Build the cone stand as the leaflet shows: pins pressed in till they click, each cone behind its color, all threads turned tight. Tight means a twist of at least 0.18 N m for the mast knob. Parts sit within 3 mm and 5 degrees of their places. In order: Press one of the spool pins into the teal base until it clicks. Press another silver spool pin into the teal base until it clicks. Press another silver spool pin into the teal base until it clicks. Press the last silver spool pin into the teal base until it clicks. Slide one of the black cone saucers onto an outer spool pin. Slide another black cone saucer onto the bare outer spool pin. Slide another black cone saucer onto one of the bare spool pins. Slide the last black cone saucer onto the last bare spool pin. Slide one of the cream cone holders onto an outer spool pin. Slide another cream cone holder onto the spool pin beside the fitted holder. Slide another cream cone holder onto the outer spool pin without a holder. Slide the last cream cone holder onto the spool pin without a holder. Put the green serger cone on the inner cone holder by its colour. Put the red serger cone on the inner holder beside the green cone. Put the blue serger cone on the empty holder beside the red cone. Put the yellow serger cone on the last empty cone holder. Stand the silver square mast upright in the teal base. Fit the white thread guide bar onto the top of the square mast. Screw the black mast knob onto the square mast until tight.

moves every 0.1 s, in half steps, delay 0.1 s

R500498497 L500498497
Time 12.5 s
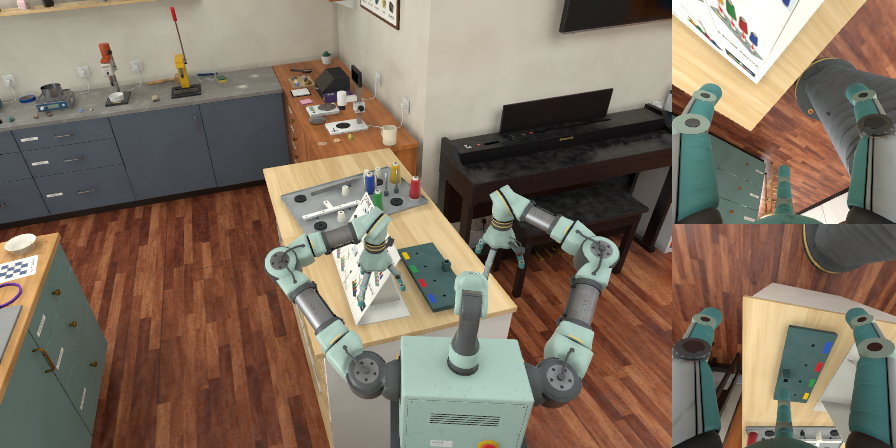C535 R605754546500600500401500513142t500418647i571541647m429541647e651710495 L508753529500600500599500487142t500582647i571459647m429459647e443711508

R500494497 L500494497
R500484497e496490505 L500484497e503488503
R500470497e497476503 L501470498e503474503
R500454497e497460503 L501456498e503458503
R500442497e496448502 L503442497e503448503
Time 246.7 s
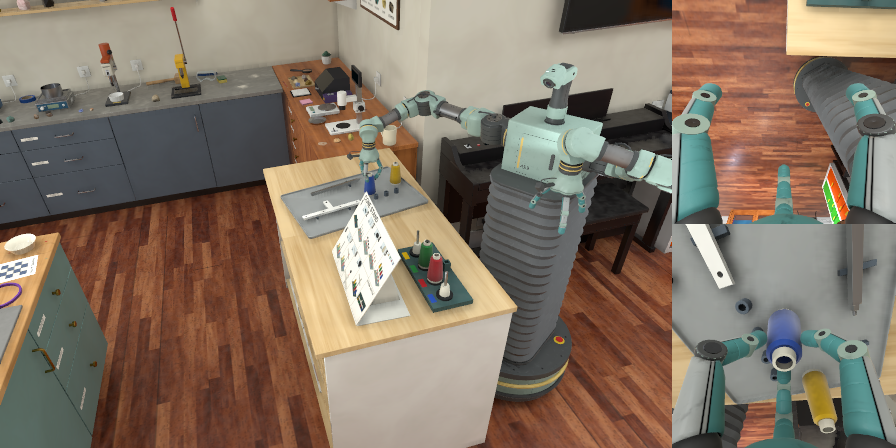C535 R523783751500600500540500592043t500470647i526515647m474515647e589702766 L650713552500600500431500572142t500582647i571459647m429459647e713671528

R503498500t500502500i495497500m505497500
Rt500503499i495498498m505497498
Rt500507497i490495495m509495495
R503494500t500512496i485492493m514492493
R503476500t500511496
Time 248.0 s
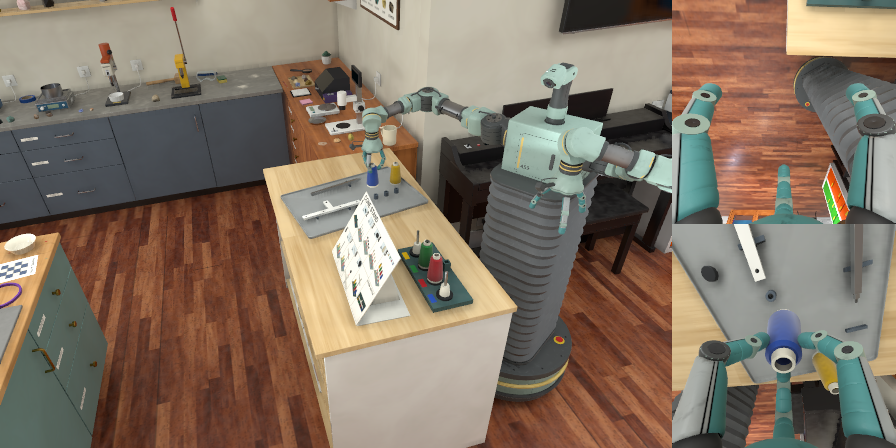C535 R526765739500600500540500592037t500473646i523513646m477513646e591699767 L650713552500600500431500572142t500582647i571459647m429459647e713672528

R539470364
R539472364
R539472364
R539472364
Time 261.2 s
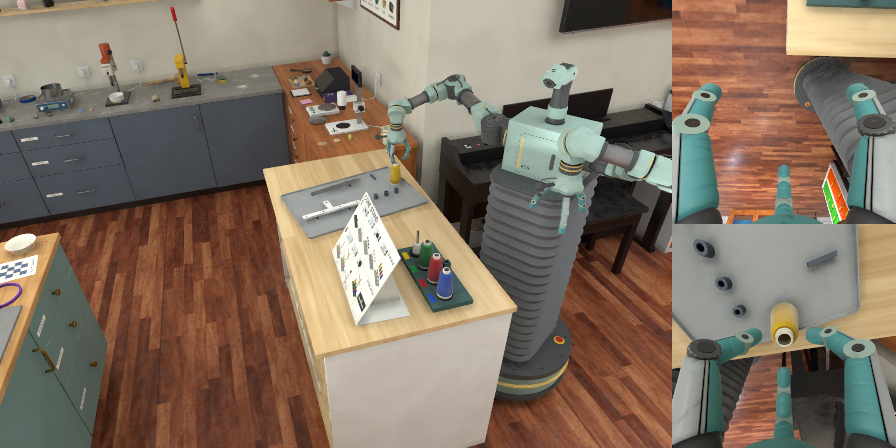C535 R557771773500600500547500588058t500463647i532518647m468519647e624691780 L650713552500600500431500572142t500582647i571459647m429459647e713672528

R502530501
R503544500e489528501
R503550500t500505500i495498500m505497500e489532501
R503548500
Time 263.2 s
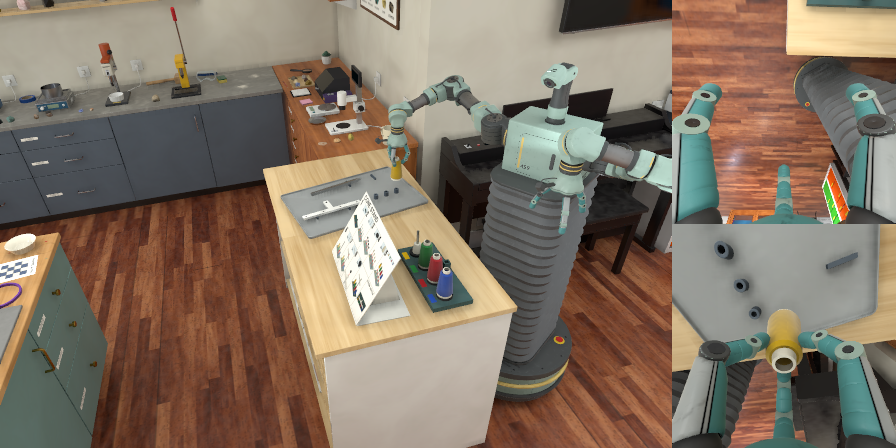C535 R556772762500600500547500588037t500474646i523513646m477513646e622692780 L650713552500600500431500572142t500582647i571459647m429459647e713671528

R501498364
R501500361
R502500359
R500500358
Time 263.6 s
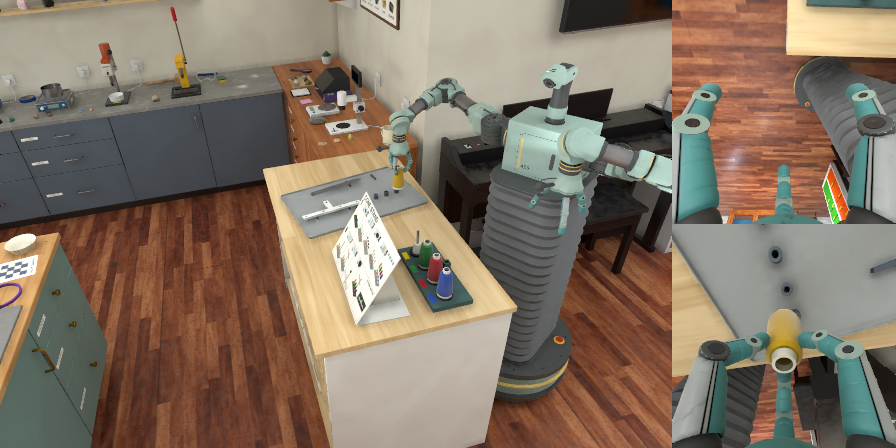C535 R556772740500600500547500588037t500474646i523513646m477513646e614694778 L650713552500600500431500572142t500582647i571459647m429459647e713672528

R500500358e407528462
R502500359e400532451
R501500364
R502500375
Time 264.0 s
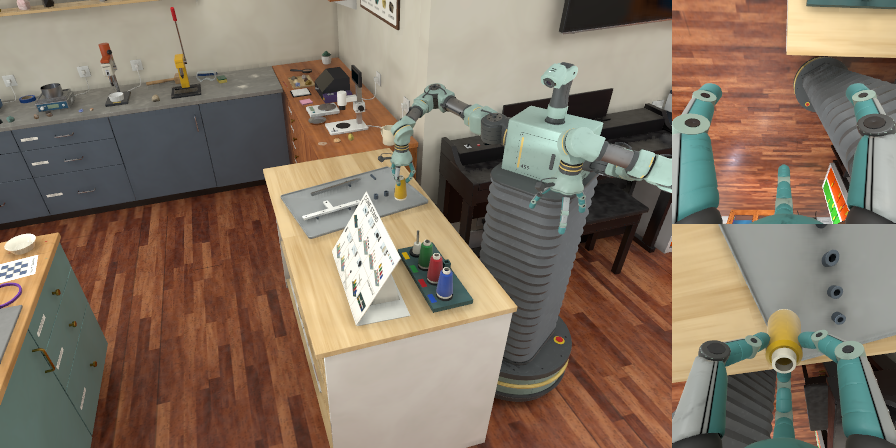C535 R555773718500600500547500588037t500474646i523513646m477513646e600698772 L650713552500600500431500572142t500582647i571459647m429459647e713671527

R503498396
R504498423
R506498455
R504496480
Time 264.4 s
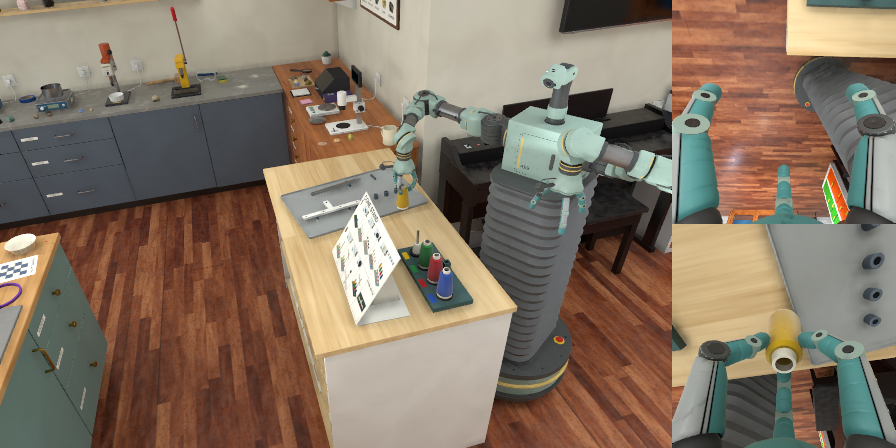C535 R555773702500600500547500588037t500474646i523513646m477513646e587701764 L650713552500600500431500572142t500582647i571459647m429459647e713671528

hold
hold
hold
hold
B499499502
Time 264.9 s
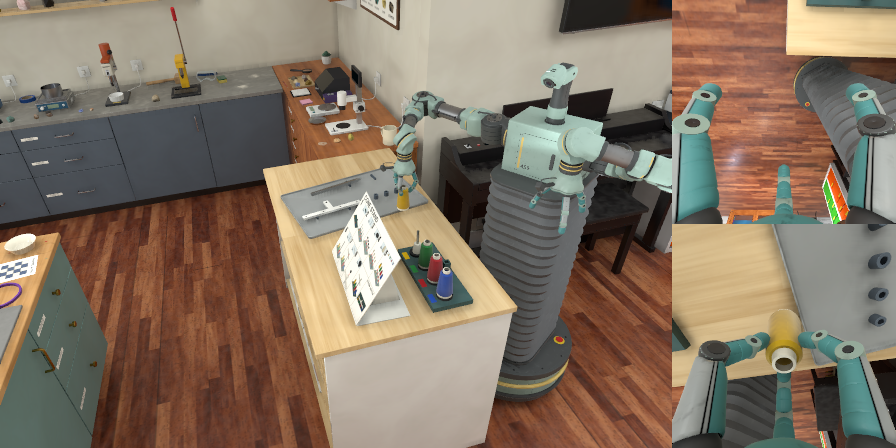C535 R555773700500600500547500588037t500474646i523513646m477513646e585701763 L650713552500600500431500572142t500582647i571459647m429459647e713671528

B494491512
B485479528
B477468544
B472459555
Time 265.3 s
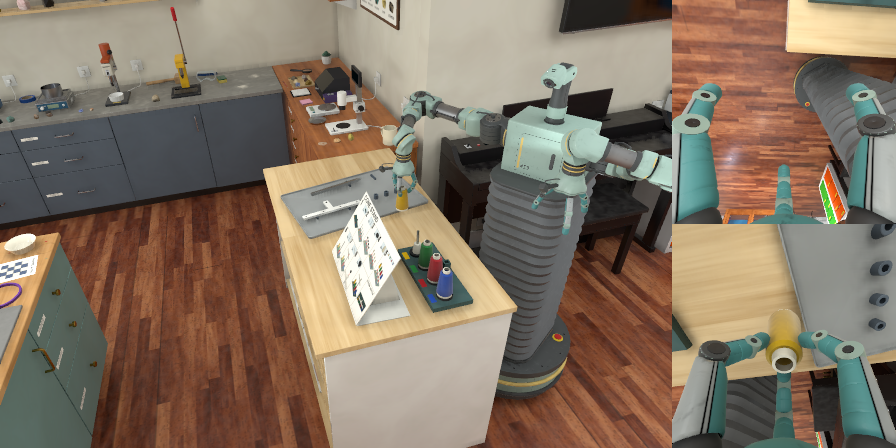C535 R553773698500600501543499590037t500474646i523513646m477513646e580701764 L654714553500600501428499569142t500582647i571459647m429459647e718671534

Rm512491495 B469453561
B468452563
B470456559
B476464549
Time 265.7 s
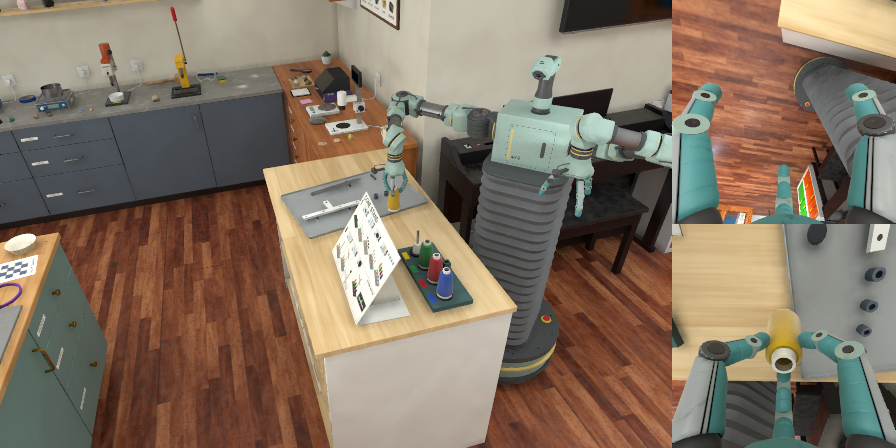C535 R543773699500600500527500596037t500473646i523513646m477513646e559701766 L668712576500600500417500555142t500582647i571459647m429459647e735671564

B483475534
B491487517
hold
hold
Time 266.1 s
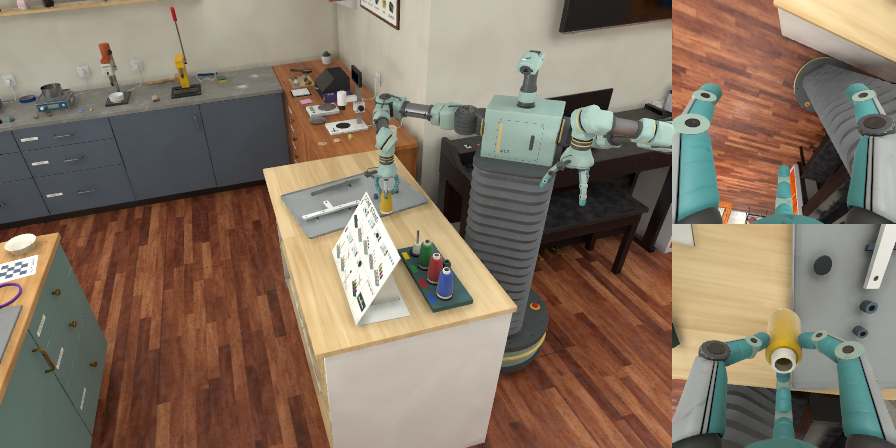C535 R536774697501600500516500599037t500473646i523513646m477513646e545702764 L673713587500600500411500546142t500582647i571459647m429459647e743672583

Ri487492494m514492494
hold
hold
hold
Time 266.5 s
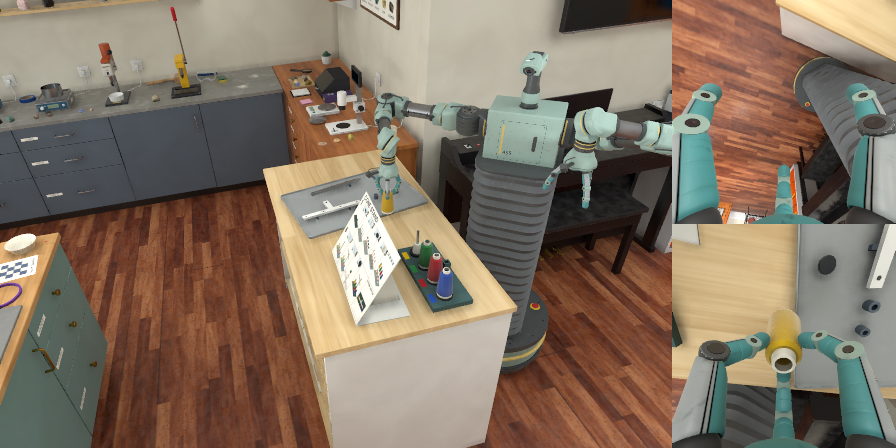C535 R538773695500600500516500599037t500473646i523513646m477513646e545701765 L675713585500600500411500546142t500582647i571459647m429459647e742671583

R502498501
hold
hold
hold
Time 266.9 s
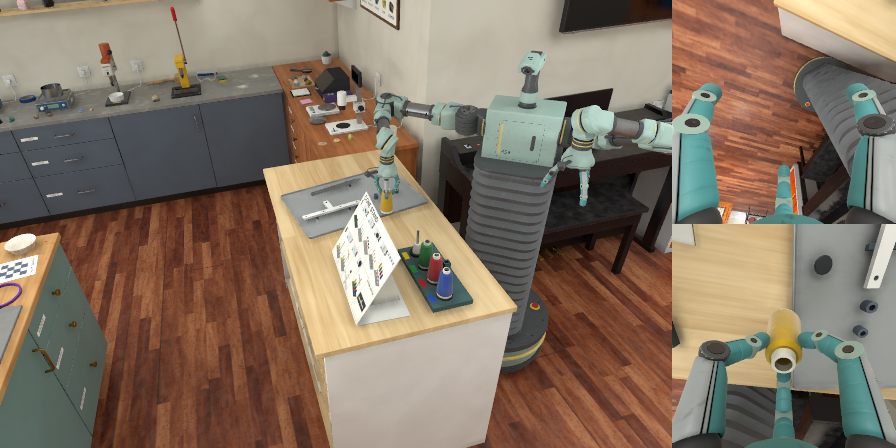C535 R537773697500600500516500599037t500473646i523513646m477513646e545701765 L674713587500600500411500546142t500582647i571459647m429459647e742671583

hold
hold
R507488485
R515478463
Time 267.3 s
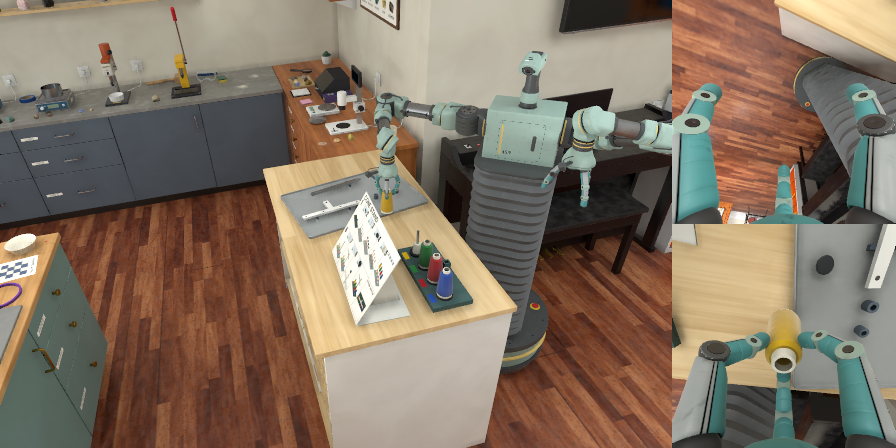C535 R537773696500600500516500599037t500473646i523513646m477513646e545701765 L674713586500600500411500546142t500582647i571459647m429459647e742671583

R525462432
R531452409
R537444393
R540440385
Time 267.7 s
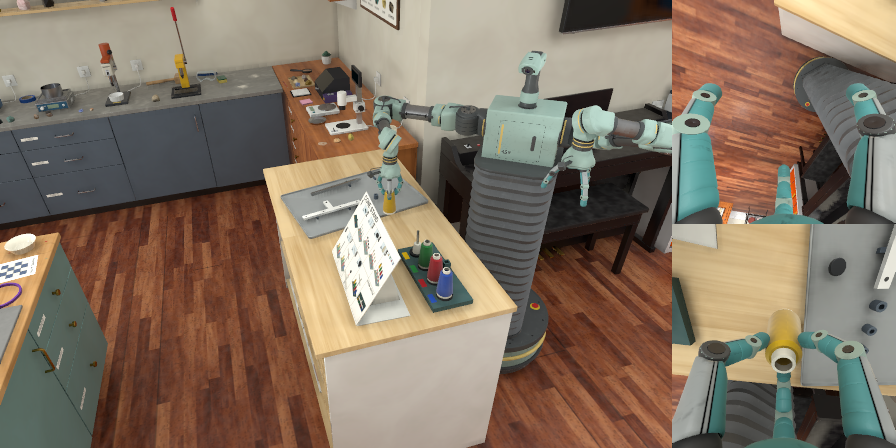C535 R540769688500600500516500599037t500473646i523513646m477513646e541703758 L674713586500600500411500546142t500582647i571459647m429459647e742671583

R541438384
R541436384
R541436384
R541436381
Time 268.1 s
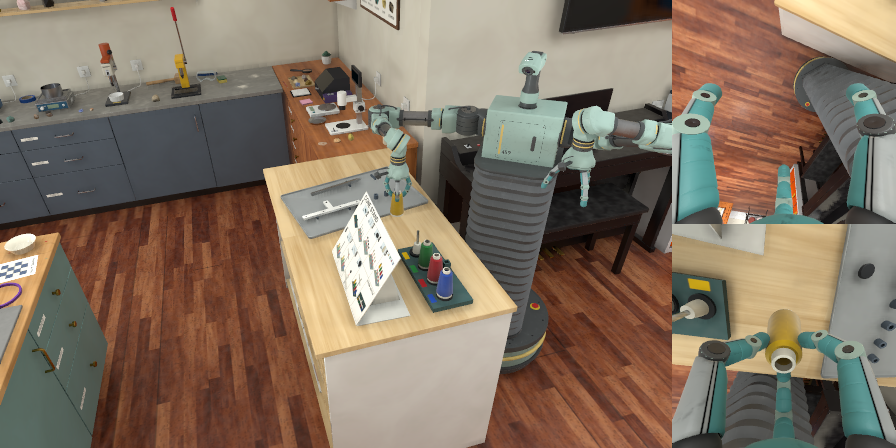C535 R545760669500600500516500599037t500473646i523513646m477513646e534705738 L674713586500600500411500546142t500582647i571459647m429459647e742671583

R541436381 L504498501
R541436381e497472355
R541436381
R540438385
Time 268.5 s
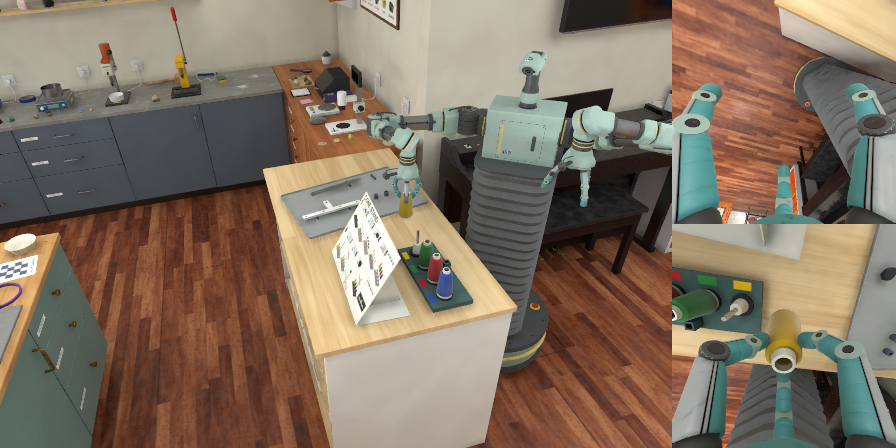C535 R551750650501600500516500599037t500473646i523513646m477513646e531703716 L674713586500600500411500546142t500582647i571459647m429459647e742671583

R537448396
R533462410
R526488434
R518514453
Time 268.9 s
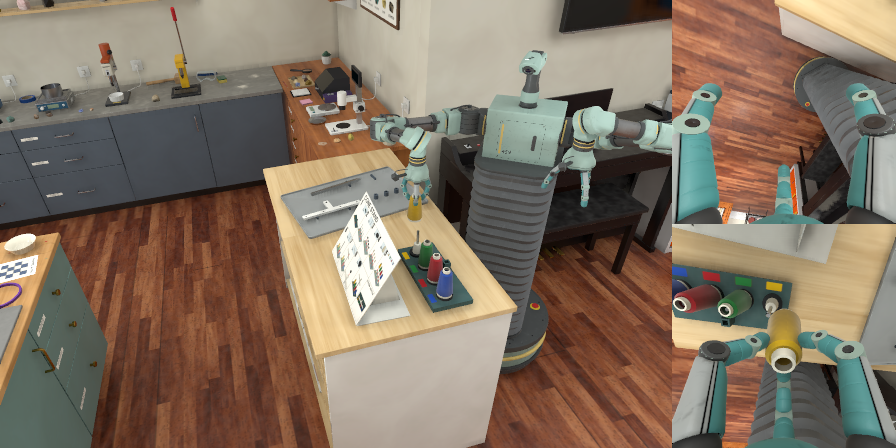C535 R557742632500600501516499599037t500473646i523513646m477513646e533698697 L674713586500600500411500546142t500582647i571459647m429459647e742671583

R512536473
R506544489
R503534497
R502518501
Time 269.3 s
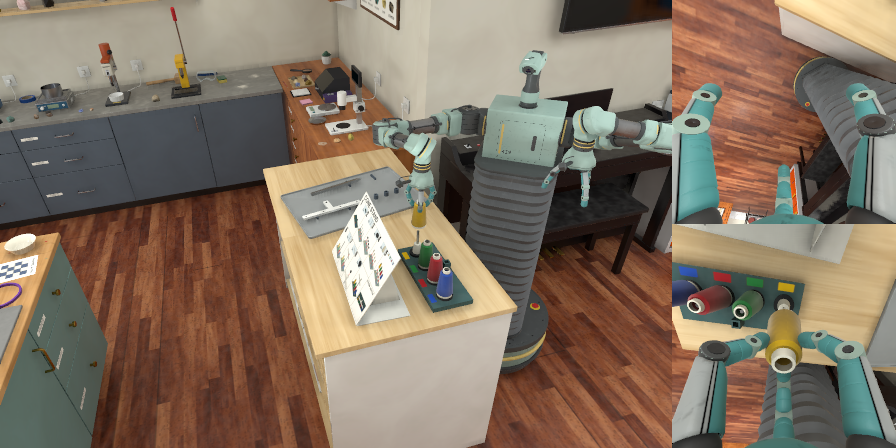C535 R559746626500600500516499599037t500473646i523513646m477513646e534700690 L674713586500600500411500546142t500582647i571459647m429459647e742671583

hold
hold
hold
R502504501
R499512502
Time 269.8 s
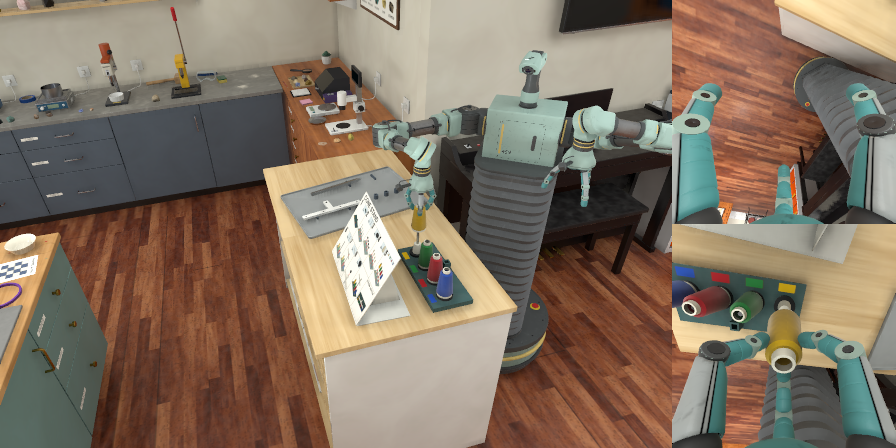C535 R559749626500600500516500599037t500473646i523513646m477513646e534702691 L674713586500600500411500546142t500582647i571459647m429459647e742671583

R499520502
R499526502
R500542503
R502558504
